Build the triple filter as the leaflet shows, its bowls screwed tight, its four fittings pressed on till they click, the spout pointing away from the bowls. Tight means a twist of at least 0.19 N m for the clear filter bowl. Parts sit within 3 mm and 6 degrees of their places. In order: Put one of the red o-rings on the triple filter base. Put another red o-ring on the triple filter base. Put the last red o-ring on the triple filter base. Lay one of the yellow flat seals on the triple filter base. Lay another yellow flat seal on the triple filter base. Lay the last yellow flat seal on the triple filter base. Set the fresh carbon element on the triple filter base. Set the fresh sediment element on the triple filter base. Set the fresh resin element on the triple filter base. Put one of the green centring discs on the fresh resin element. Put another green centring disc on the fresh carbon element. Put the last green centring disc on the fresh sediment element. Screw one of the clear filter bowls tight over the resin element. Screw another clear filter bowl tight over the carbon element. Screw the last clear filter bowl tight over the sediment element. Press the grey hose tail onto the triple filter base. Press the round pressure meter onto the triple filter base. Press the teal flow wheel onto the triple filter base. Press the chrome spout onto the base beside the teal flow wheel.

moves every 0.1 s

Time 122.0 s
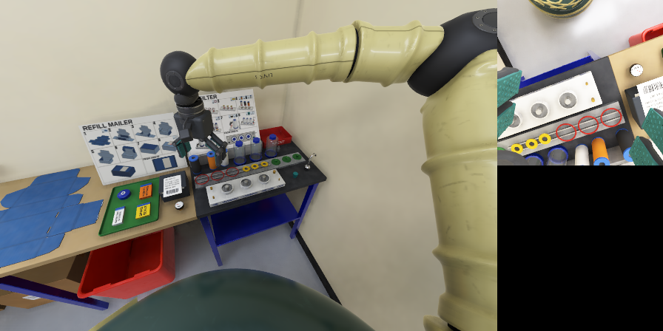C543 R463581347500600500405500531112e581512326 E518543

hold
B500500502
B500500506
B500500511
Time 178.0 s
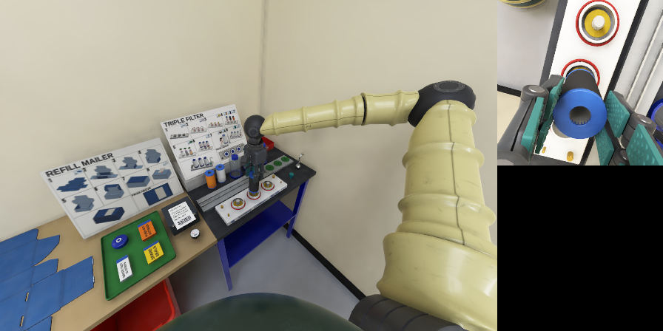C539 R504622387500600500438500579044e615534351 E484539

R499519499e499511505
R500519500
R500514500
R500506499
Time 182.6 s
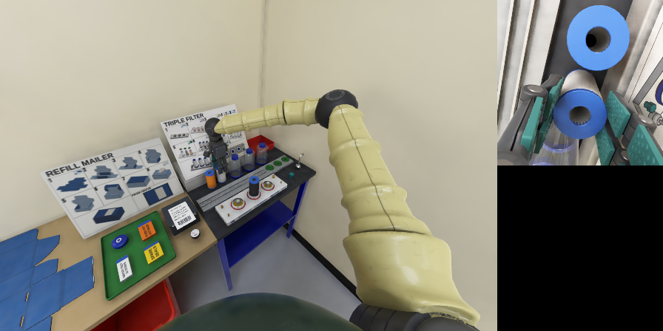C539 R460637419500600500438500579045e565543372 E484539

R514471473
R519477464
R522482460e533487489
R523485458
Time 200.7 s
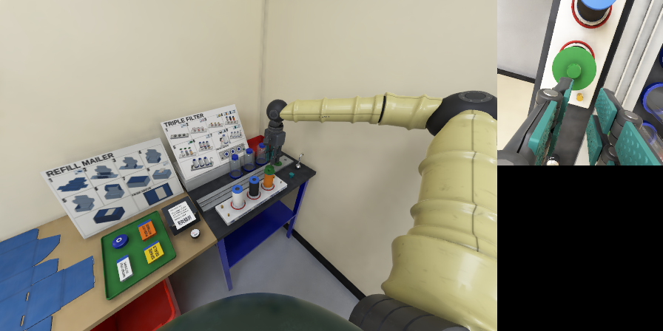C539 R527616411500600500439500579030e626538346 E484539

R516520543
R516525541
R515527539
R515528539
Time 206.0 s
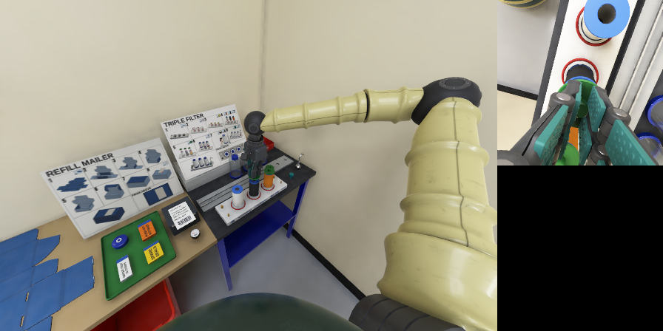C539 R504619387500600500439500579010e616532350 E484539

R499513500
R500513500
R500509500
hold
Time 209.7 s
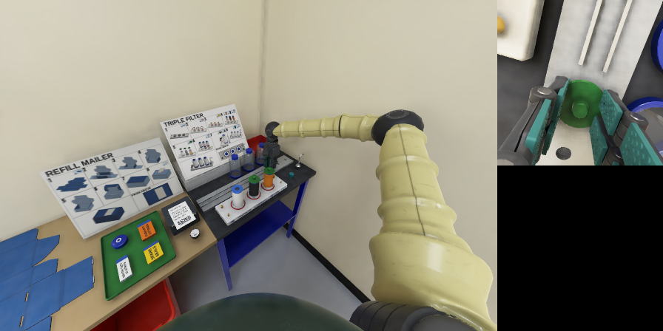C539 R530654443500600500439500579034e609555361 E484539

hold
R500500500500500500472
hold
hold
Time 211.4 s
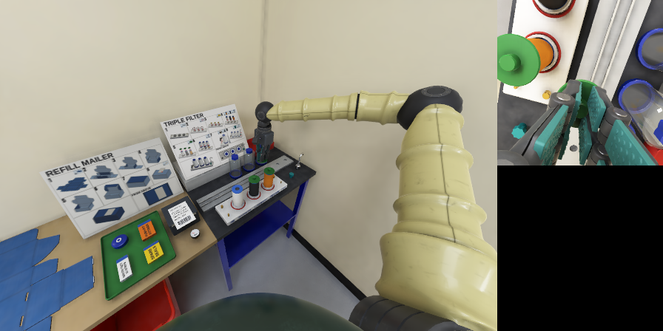C539 R514620417500600501439499579010e613537354 E484539

R471488454
R470490454
R470493453e491492502
R470495453
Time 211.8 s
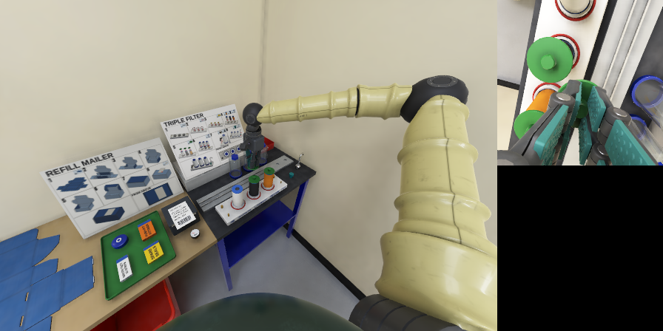C539 R502616397500600501439499579010e611531353 E484539

R470498453
R471500454
R474504458
R478507466
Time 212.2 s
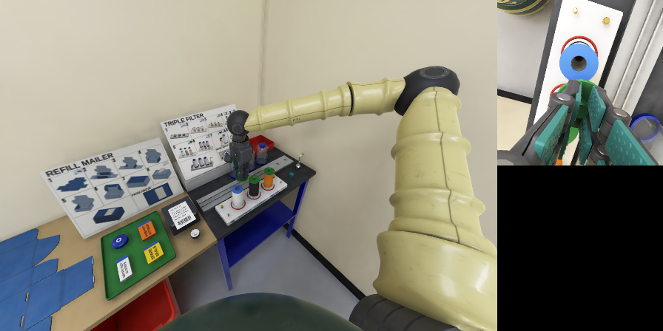C539 R489616378501600501439500579010e603527355 E484539

R486507479
R494506491
R498504497
hold
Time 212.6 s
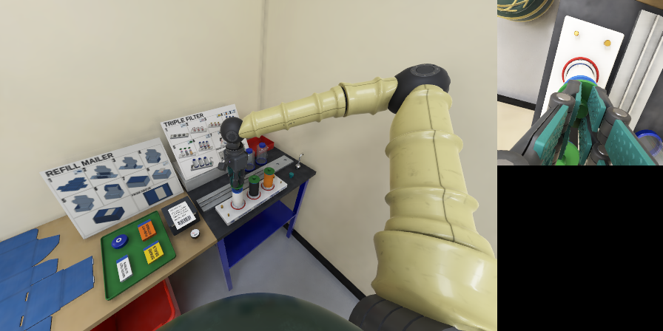C539 R486618372500600500439500579010e600526357 E484539

hold
hold
R500507500
R500514500
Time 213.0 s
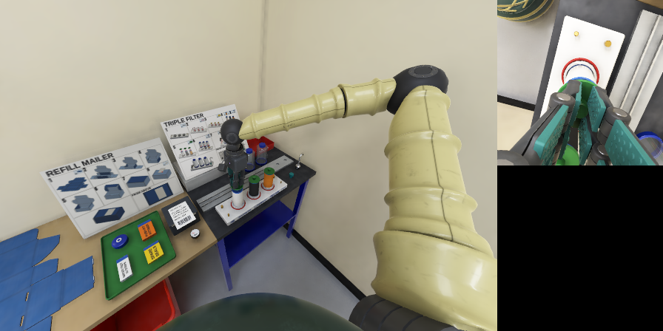C539 R486621372500600500439500579010e600527357 E484539

R500514500
R499509500
R499505500
hold
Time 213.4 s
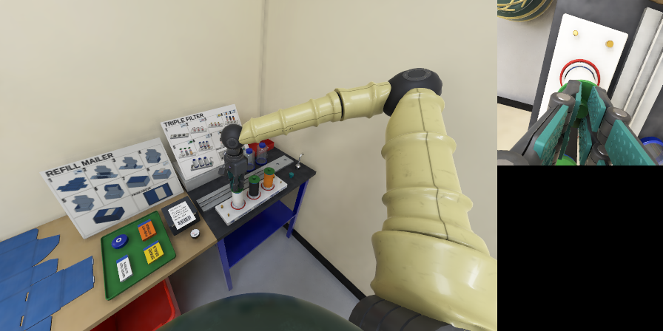C539 R486624372500600500439500579010e599529358 E484539

R500500500
hold
R500499499500500500516
hold
hold
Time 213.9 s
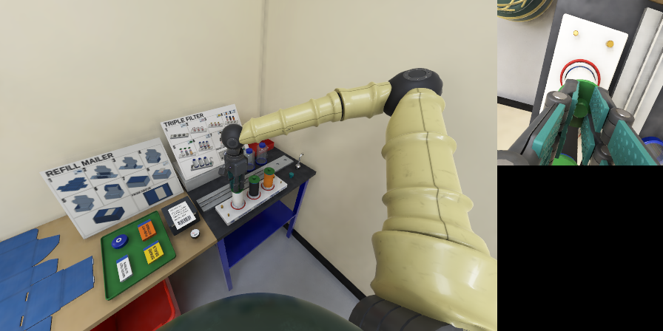C539 R486624372500600500439500579024e599529358 E484539

R500500500
R500497500500499500500
R500483502500494500500
R501468507500487500500
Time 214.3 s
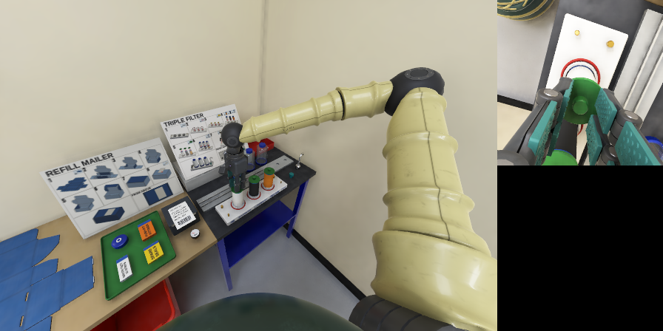C539 R486621372500600500435500576026e600528357 E484539

R503462519500480500500e508497495
R505466532500474500530
R507478544500473500500
R508489550500475500500
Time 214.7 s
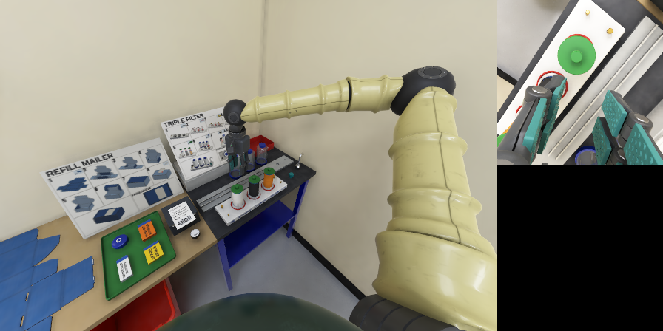C539 R488607386499600500413499549052e603528356 E484539

R508498552500477499500
R509503553501479499500
R509508552501480500500
R509510552501480500500
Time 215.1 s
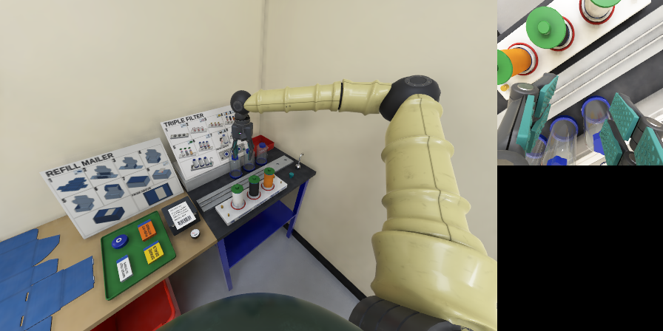C539 R492608409500600499402500518056e601533359 E484539

R508513551501481500500
R507514550501480500500
R508516550501478500500
R508517549502477500500
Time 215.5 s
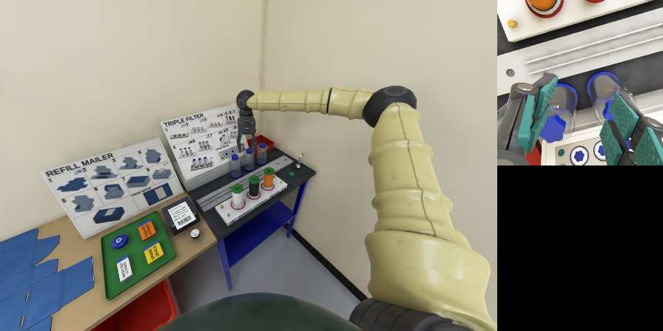C539 R496613431499600499401499486056e595540364 E484539

R507516544502476500500
R506514535501476500500
R503510522501479499500
R501505511502483499500
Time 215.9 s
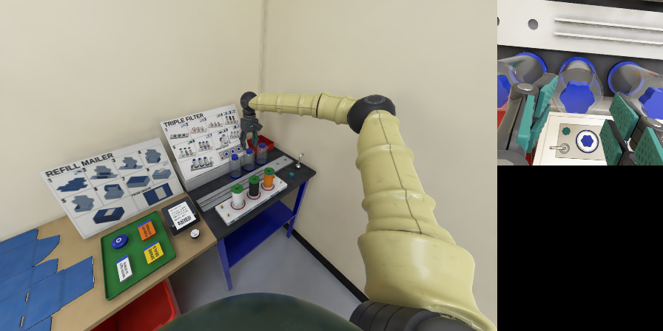C539 R499619446499600499410499456056e588547368 E484539

R500501504502490500500
hold
hold
R499501500
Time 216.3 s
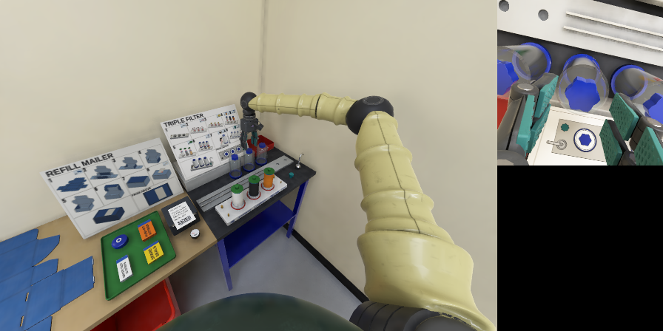C539 R499620448500600500417500445056e588547368 E484539

R499500500
hold
R500504499
R500513497
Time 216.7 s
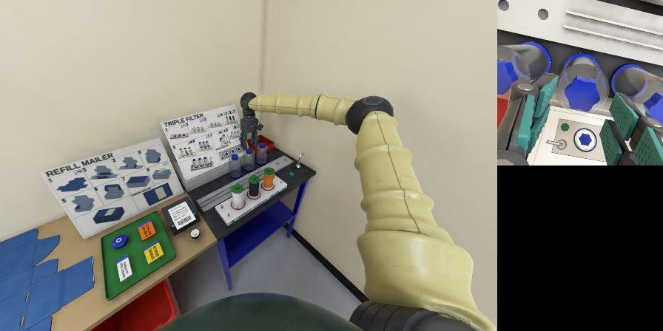C539 R499620448500600500417500445056e588548368 E484539

R501518496
R501516498
R500510499
R499504499
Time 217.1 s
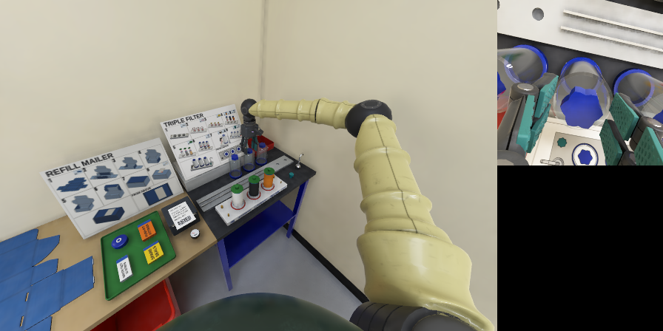C539 R499627447500600500416500445056e589550369 E484539

hold
hold
R499499500500500500470
hold
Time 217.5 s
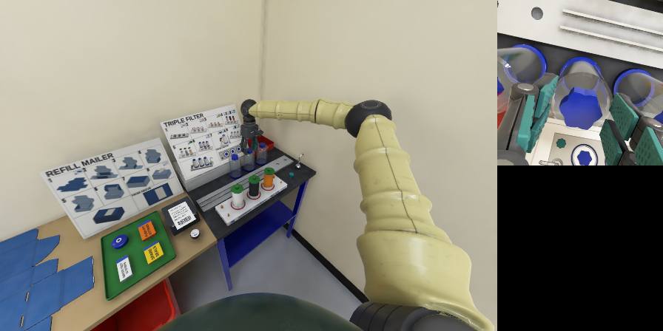C539 R499627447500600500416500445052e589550369 E484539

hold
hold
hold
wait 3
R501483497500498500500
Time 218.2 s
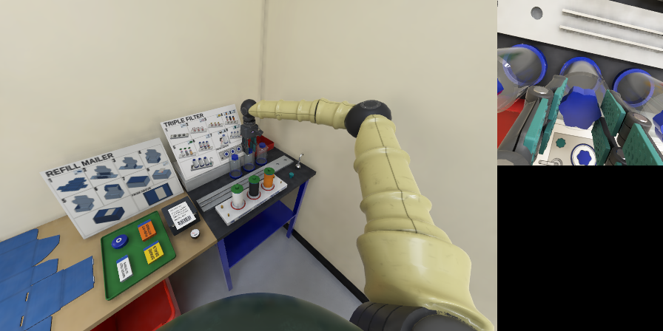C539 R499627447500600500416500445038e589550369 E484539

R503466493500497500500
R507455486500497500500
R510454478500496500500
R514457472499496500500
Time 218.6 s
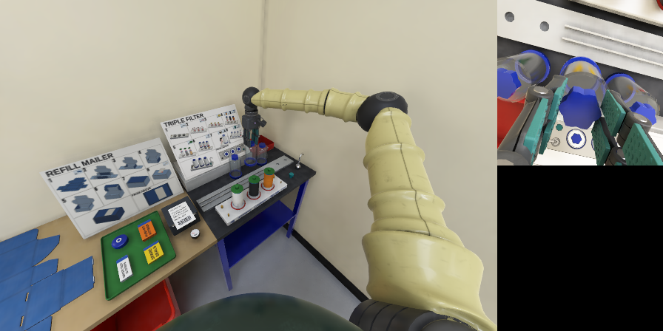C539 R502610441499600501420500441038e595542365 E484539

R516462468499497500500
R518465465499497500500
R519467462499496499500e531491481
R521470460499496499500
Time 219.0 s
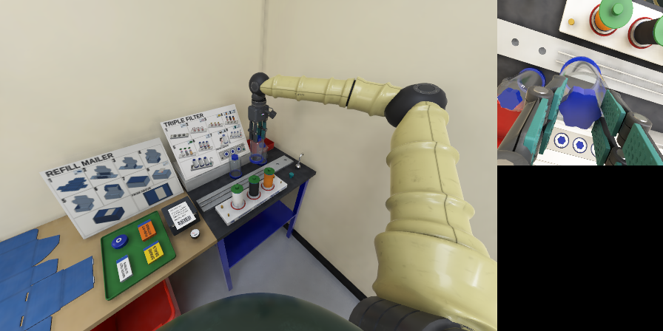C539 R510594426500600501423500436038e609536356 E484539

R521475459499496500500
R522479457499495500500
R522484457499495500500
R518495464499495500500
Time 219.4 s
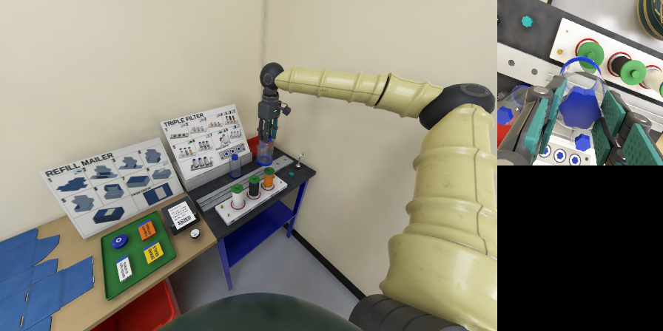C539 R519585408499600501427500431038e624534346 E484539

R513505474498495499500
R506508486498496499500
R502506495
R500502499500500500500
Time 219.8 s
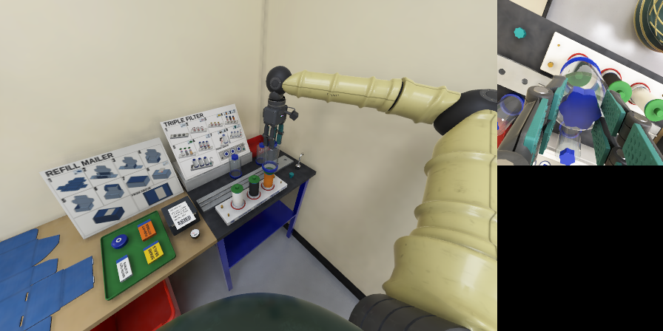C539 R523587400500600500431500427038e629536342 E484539

hold
hold
R499514502
R499530504
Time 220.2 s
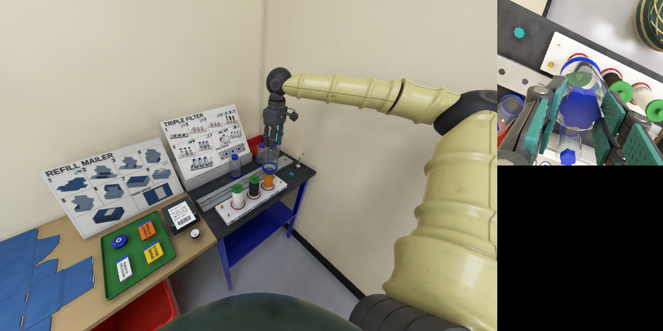C539 R523590401500600500431500428038e629537343 E484539

R500543503
R500546501
R500544499e502519505
R500537499
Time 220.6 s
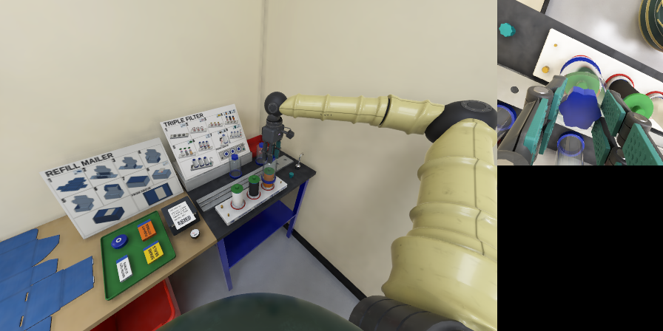C539 R523610402500600500431500428038e629544345 E484539

R500525499
R499513499
R499503500
hold
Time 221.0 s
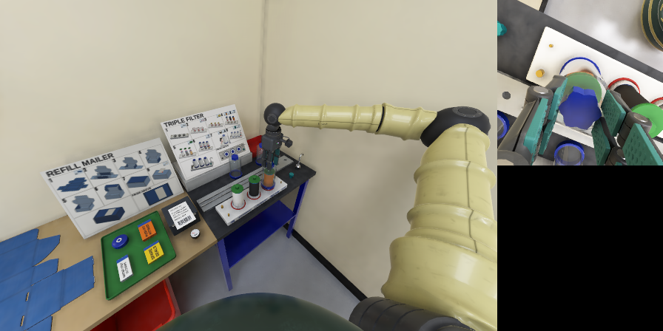C539 R523617402500600500431500427039e630547346 E484539

hold
R500501501500521500500
R500501501500542500500
R500501501500549500500
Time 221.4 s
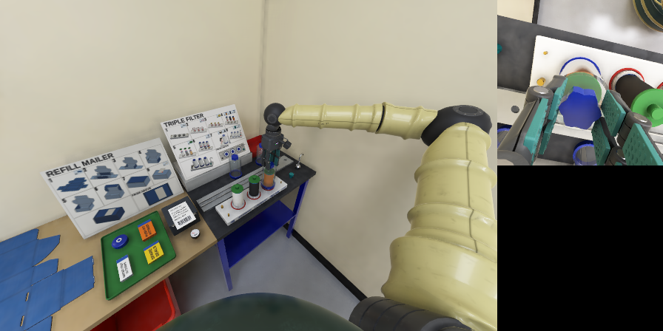C539 R523617402500600500412500452038e629546346 E484539

R500501501500550500500
R500501501500551500500e500497499
R500501501500550500500
R500501501500549500500
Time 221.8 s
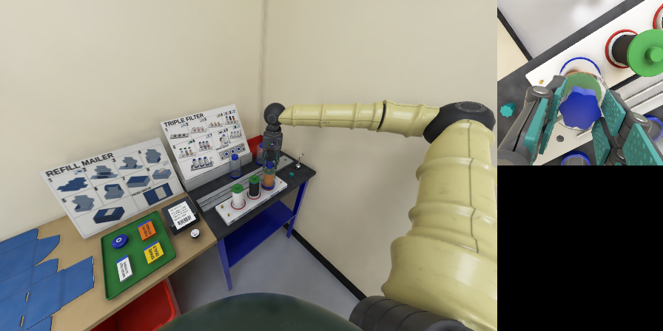C539 R523617402500600500403500526038e629544346 E484539

R500501501500550500500
R500501501500550500500e499497500
R500501501500550500500
R500501501500550500500
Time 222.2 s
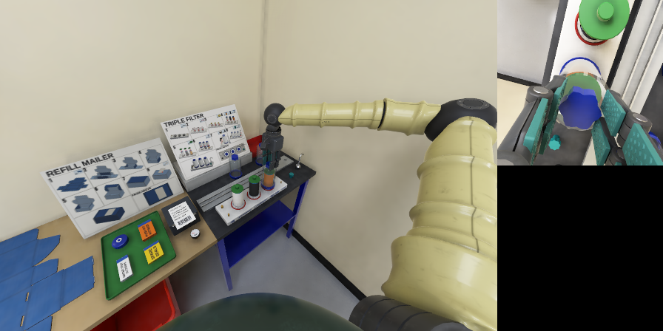C539 R523617402500600500448500585038e628542345 E484539

R500501501500550500500
R500501501500551500500
R500501501500550500500e498496500
R500501501500550500500
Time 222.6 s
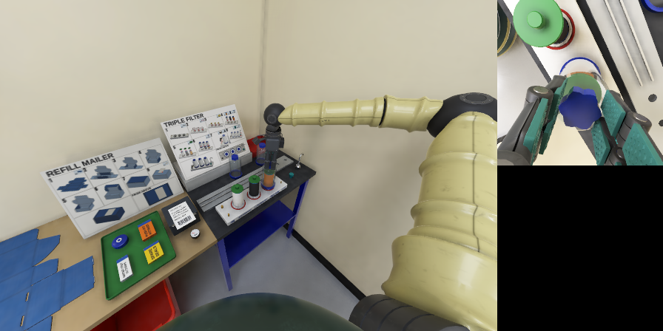C539 R523617402500600500521500598038e627539345 E484539

R500501501500551500500
R500501501500550500500
R500501501500550500500
R500501501500550500500e498495499
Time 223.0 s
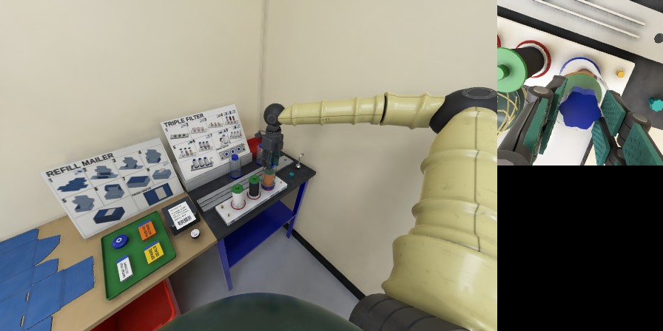C539 R523617402500600500583500556038e626535344 E484539

R500501501500550500500
R500501501500551500500
R500501501500551500500
R500501501500550500500e498494499
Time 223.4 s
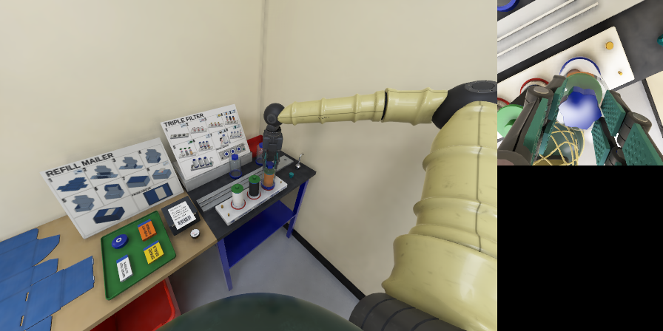C539 R523617401500600500600500493038e625532344 E484539

R500501501500550500500
R500501501500550500500
R500501501500551500500
R500500501500551500500
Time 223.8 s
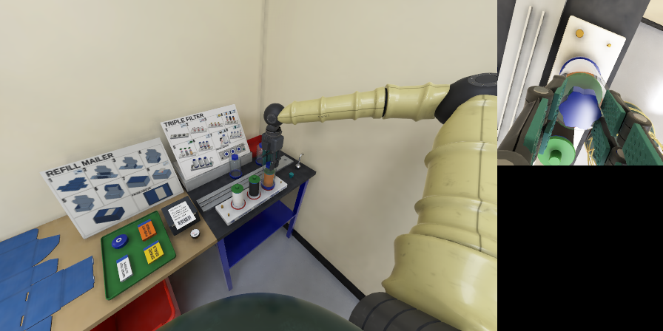C539 R523617402500600500560500420038e624528343 E484539

R500500501500539500500e498494499
R500501501500523500515
R500501501500511500513
hold
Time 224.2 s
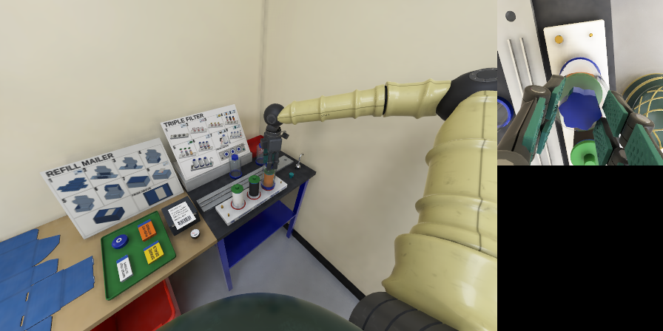C539 R523618402500600500523500403050e623526343 E484539

hold
R500499500500499500500
R500499500500483500500
R499499500500463500500
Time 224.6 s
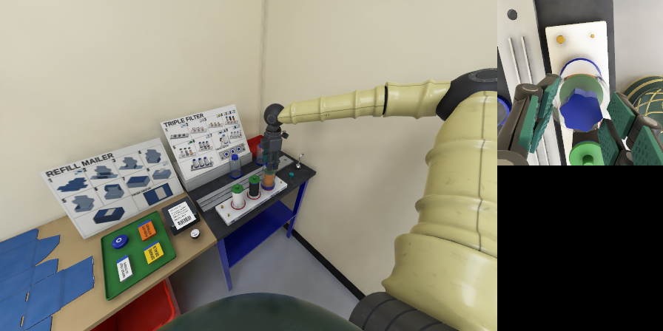C539 R523618402500600500533500406052e623527343 E484539

R499500499500453500500
R500500499500451500500
R500500499500451500500e505513502
R499499500500451500500
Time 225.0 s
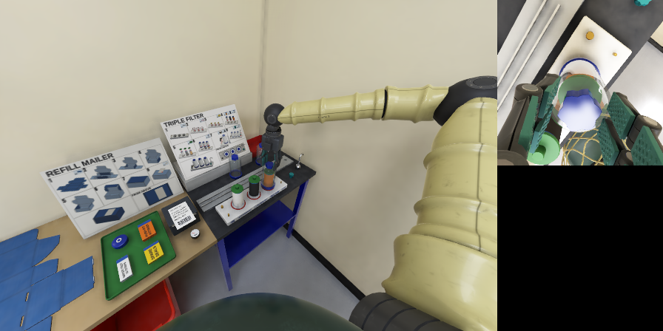C539 R523617402500600500588500453052e625531344 E484539

R500500500500450500500
R500500500500451500500
R499500499500451500500
R499500499500450500500
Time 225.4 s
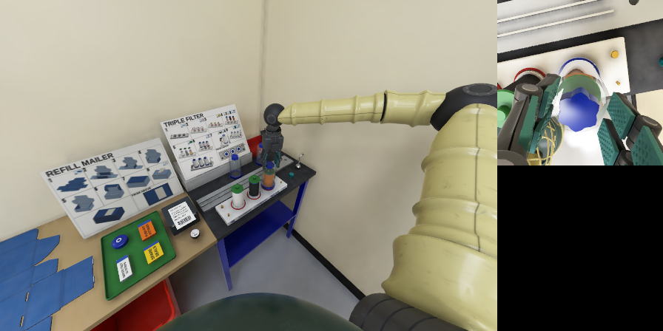C539 R523617402500600500597500526052e626534344 E484539

R499500500500450500500e504510501
R499499500500451500500
R500500500500451500500
R500499500500451500500
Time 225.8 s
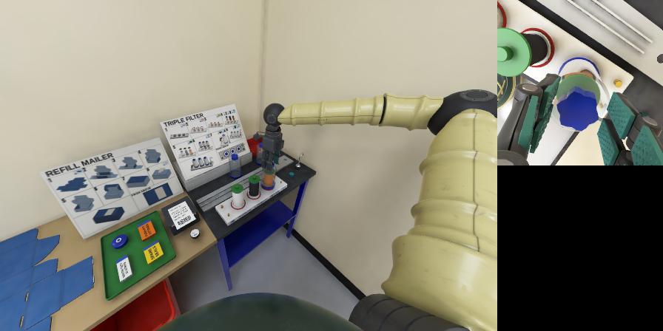C539 R523617402500600500551500586052e627537345 E484539

R500500499500451500500
R499500499500450500500
R499500500500450500500e503509501
R500500500500451500500
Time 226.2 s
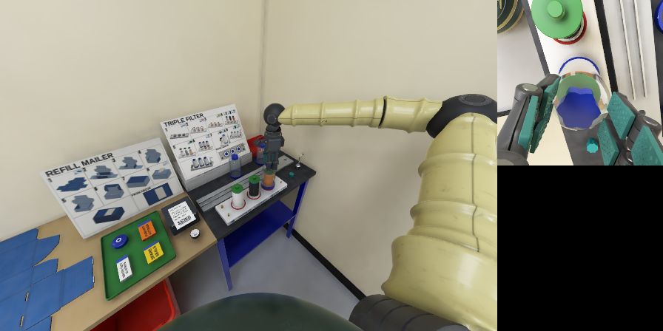C539 R523617402500600500477500597052e628540345 E484539

R500500500500451500500
R499500499500451500500
R499499499500451500500
R499499500500450500500e502507501
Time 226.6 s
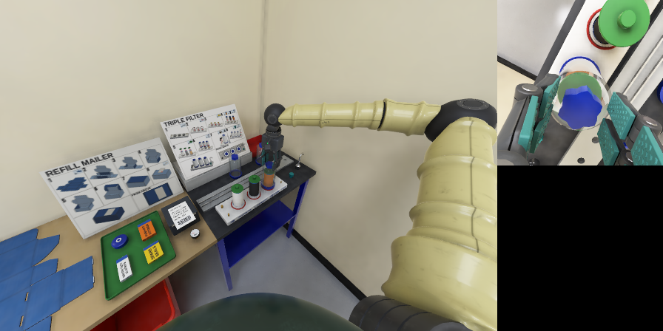C539 R523617402500600500417500555052e629543345 E484539

R500500500500450500500
R500501500500452500500
R499499500500468500500
R499499499500488500500
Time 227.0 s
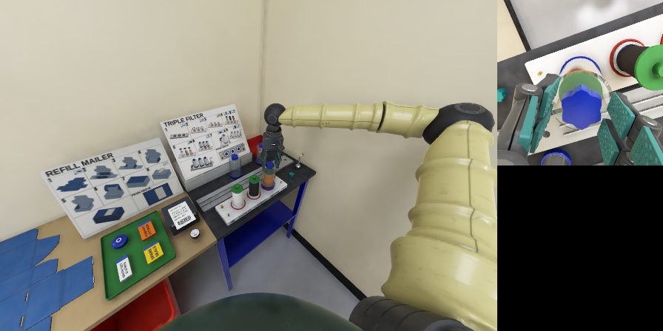C539 R523617402500600500400500493052e629545346 E484539

hold
hold
R500500500500500500474
hold
